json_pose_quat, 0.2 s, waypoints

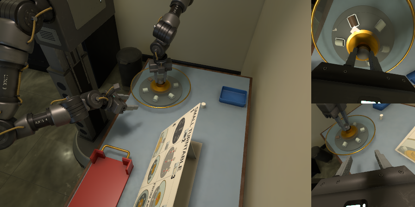R 359 -144 909, 39 70 -60, 88 -48 0, 68. L 402 93 862, 0 0 -100, 85 52 0, 34. Base. Camera 756 -706 1665, -29 59 -75, 91 41 -3
{"right": {"position": [0.359, -0.144, 0.909], "rotation": [0.226, -0.770, -0.456, -0.385], "gripper": 0.068}, "left": {"position": [0.402, 0.093, 0.862], "rotation": [0.001, -0.489, -0.872, 0.001], "gripper": 0.034}, "base": [0.000, 0.000, 0.000]}

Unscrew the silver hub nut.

{"right": {"position": [0.358, -0.144, 0.909]}, "left": {"rotation": [0.000, -0.319, -0.948, 0.001], "gripper": 0.022}}
